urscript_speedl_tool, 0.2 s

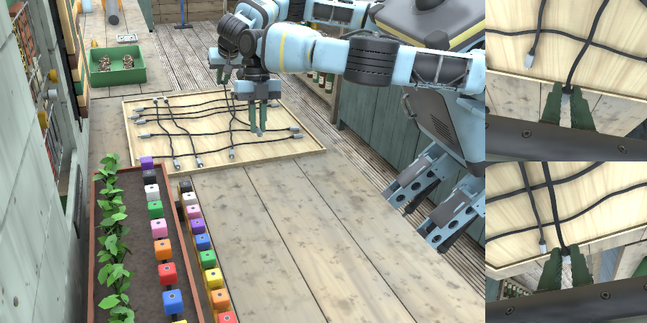R -67 501 1340, -19 89 42, -96 -8 -26, 13. L 38 499 992, 2 96 -29, 97 5 23, 13. Base. Camera 577, 0 52 86, 100 0 0

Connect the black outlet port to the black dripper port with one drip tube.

speedl(in_tool([0.146, 0.050, -0.222, -0.45, 0.60, 0.87]), a=5) # right
rq_move(255) # right
speedl(in_tool([-0.131, -0.094, -0.144, 0.36, 0.60, -0.55]), a=5) # left
rq_move(255) # left
set_base([0.000, 0.000, 0.00])
